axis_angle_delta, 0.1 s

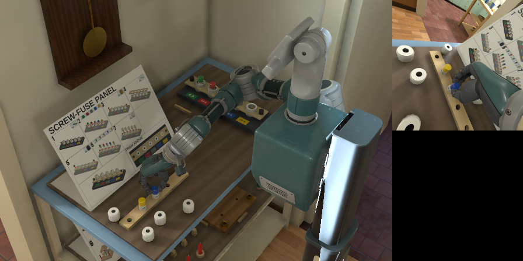R 432 144 63, -1 0 -100, 78 63 0, 14, tips 15 32 124, 24 60 125, 6 60 125, -9 40 59, -21 40 54. Base. Camera -354 931 1309, 46 -58 -67, -79 -62 0

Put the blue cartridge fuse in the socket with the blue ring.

position: 0.0 0.0 0.5; gripper: 0.0; thumb: 0.1 1.5 -0.5; index: -0.2 -0.9 -0.3; middle: 0.0 -0.8 -0.3; ring: 0.0 0.1 -0.2; little: 0.0 0.0 -0.2
